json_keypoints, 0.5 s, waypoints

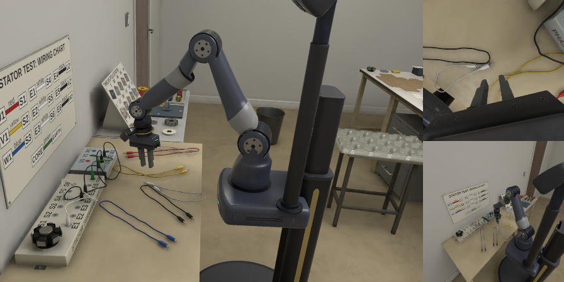R 452 -77 79, -12 6 -99, 87 -47 -13, 26. Base. Camera 274 1225 794, -4 -91 -42, -100 2 7
{"arm": {"points": [465.6, -84.1, 197.9, 431.3, -66.1, 82.0, 471.8, -88.0, 75.9]}, "base": [0.0, 0.0, 0.000]}

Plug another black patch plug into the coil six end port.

{"arm": {"points": [448.9, -44.0, 199.7, 410.2, 6.1, 95.2, 425.5, -35.0, 80.1]}, "base": [0.4, 0.4, -0.001]}
